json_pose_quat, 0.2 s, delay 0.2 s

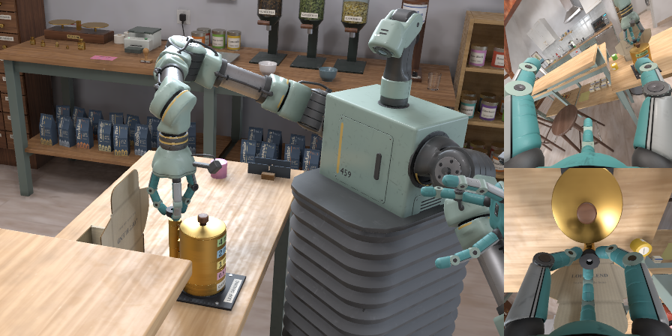R 490 -157 185, 0 -1 -100, 99 15 0, 25, tips 0 -19 146, 18 11 146, -19 11 146. L 269 339 344, 80 -60 -7, -60 -80 -4, 142, tips 0 82 147, 71 -41 147, -71 -41 147. Base. Camera 1044 875 801, -54 -74 -40, -82 58 4
{"right": {"position": [0.490, -0.157, 0.185], "rotation": [0.001, 0.650, 0.760, -0.003], "gripper": 0.025, "thumb": [0.000, -0.019, 0.146], "index": [0.018, 0.011, 0.146], "middle": [-0.019, 0.011, 0.146]}, "left": {"position": [0.269, 0.339, 0.344], "rotation": [0.202, 0.689, -0.247, 0.651], "gripper": 0.142, "thumb": [0.000, 0.082, 0.147], "index": [0.071, -0.041, 0.147], "middle": [-0.071, -0.041, 0.147]}, "base": [0.000, 0.000, 0.000]}

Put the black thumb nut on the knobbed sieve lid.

{"right": {"position": [0.490, -0.155, 0.183], "rotation": [0.001, 0.851, 0.525, -0.004], "gripper": 0.010, "thumb": [0.000, -0.011, 0.143], "index": [0.010, 0.007, 0.142], "middle": [-0.008, 0.005, 0.142]}, "left": {"rotation": [0.201, 0.688, -0.247, 0.652]}}
